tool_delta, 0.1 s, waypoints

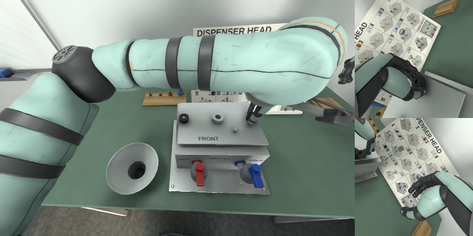R 359 167 219, 0 100 0, -28 0 96, 31, tips 13 17 104, 20 61 105, 6 61 105. L 179 252 219, 0 100 0, -49 0 -87, 20, tips 13 -21 105, 20 -55 105, 5 -54 105. Base. Camera 387, -4 75 66, 100 6 0

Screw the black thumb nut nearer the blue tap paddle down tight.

R499499500500500500501t500500500i500501500m500500500 L501500500500500554484t501485496i499507498m500505498 B500501500
